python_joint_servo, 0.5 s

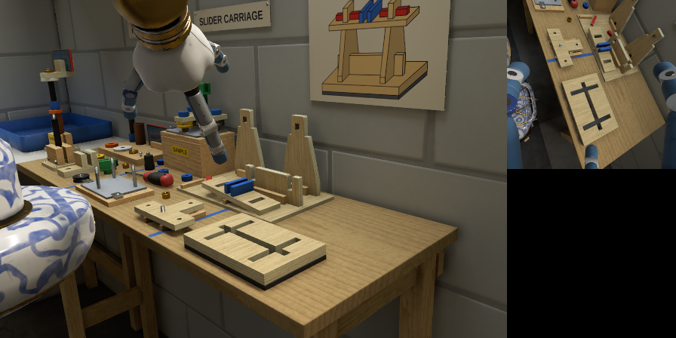R joints 40 11 -28 123 46 82 -51, 325 -176 248, 46 59 -66, 78 -62 -1, 142, tips 0 -82 147, 71 41 147, -71 41 147. Torso joints 517. Base. Camera 35 -722 331, 56 78 -27, 81 -59 -5
arm.servo_j([0.701, 0.195, -0.480, 2.141, 0.802, 1.433, -0.890])
arm.gripper.move(0.142)
arm.move_thumb(0.000, -0.082, 0.147)
arm.move_index(0.071, 0.041, 0.147)
arm.move_middle(-0.071, 0.041, 0.147)
torso.move(0.517)
base.move(0.000, 0.000, 0.000)

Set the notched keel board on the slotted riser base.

arm.servo_j([0.484, 0.261, -0.315, 1.952, 0.771, 1.347, -0.745])
arm.gripper.move(0.112)
arm.move_thumb(0.000, -0.065, 0.147)
arm.move_index(0.053, 0.031, 0.147)
arm.move_middle(-0.053, 0.031, 0.147)
